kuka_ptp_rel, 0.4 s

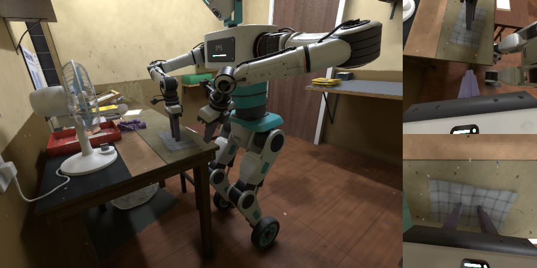R joints 75 27 -96 110 73 -82 92, 372 -73 767, 0 0 -100, -13 -99 0, 46. L joints 87 72 -103 124 100 -56 -28, 350 182 837, -1 -47 -88, -96 -24 14, 0. Torso joints 322. Base. Camera 707 748 1134, -47 -80 -38, -85 53 -6

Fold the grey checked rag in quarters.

R: PTP_REL {A1 -0.43, A2 -0.12, A3 -0.27, A4 -0.36, A5 -0.53, A6 0.36, A7 -0.10}
R: GRIP(41.2)
L: PTP_REL {A1 0.00, A2 -0.05, A3 0.02, A4 -0.08, A5 0.07, A6 -0.03, A7 -0.04}
L: GRIP(3.4)
